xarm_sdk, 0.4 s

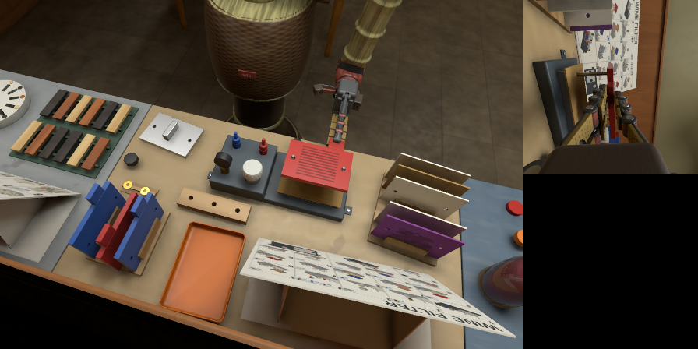R 458 314 121, 100 -4 0, 0 0 100, 11. Base. Camera 983 227 785, -49 -10 -87, -23 97 2
arm.set_servo_cartesian([458.5, 314.2, 121.3, 89.7, -0.2, 87.9])
arm.set_gripper_position(71)
base.move(0.0, 0.0, 0.0)

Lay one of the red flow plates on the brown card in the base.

arm.set_servo_cartesian([458.4, 314.0, 114.5, 89.5, -0.1, 87.9])
arm.set_gripper_position(0)
